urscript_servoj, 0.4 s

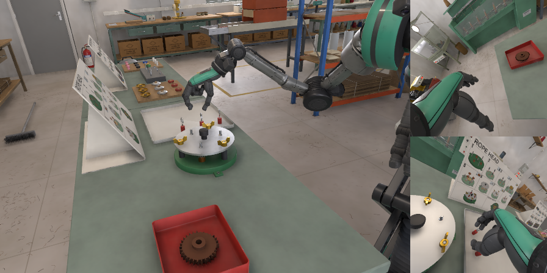R joints -6 35 53 112 29 -82 13, 352 -641 121, 10 -9 -99, 70 -70 13, 32, tips 15 27 124, 23 74 125, 6 73 125, -10 40 66, -21 40 59. L joints 105 29 -78 115 65 -97 82, 461 1 263, 0 0 -100, -100 0 0, 96, tips 15 12 123, 21 -106 124, 4 -106 125, -13 -107 122, -28 -104 102. Torso joints 234. Camera 891 88 468, -54 -71 -46, -77 63 -6
servoj([-0.1013, 0.6099, 0.9292, 1.9519, 0.5042, -1.4300, 0.2303]) # right
rq_move(170) # right
set_thumb([0.015, 0.027, 0.124]) # right
set_index([0.023, 0.074, 0.125]) # right
set_middle([0.006, 0.073, 0.125]) # right
set_ring([-0.010, 0.040, 0.066]) # right
set_little([-0.021, 0.040, 0.059]) # right
servoj([1.8302, 0.5004, -1.3686, 2.0063, 1.1312, -1.7010, 1.4302]) # left
rq_move(0) # left
set_thumb([0.015, 0.012, 0.123]) # left
set_index([0.021, -0.106, 0.124]) # left
set_middle([0.004, -0.106, 0.125]) # left
set_ring([-0.013, -0.107, 0.122]) # left
set_little([-0.028, -0.104, 0.102]) # left
set_torso([0.234])

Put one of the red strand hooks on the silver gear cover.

servoj([-0.1617, 0.6703, 1.0674, 1.7636, 0.6534, -1.4553, 0.0485]) # right
rq_move(190) # right
set_thumb([0.015, 0.029, 0.124]) # right
set_index([0.023, 0.069, 0.125]) # right
set_middle([0.006, 0.069, 0.125]) # right
set_ring([-0.010, 0.041, 0.066]) # right
set_little([-0.022, 0.040, 0.060]) # right
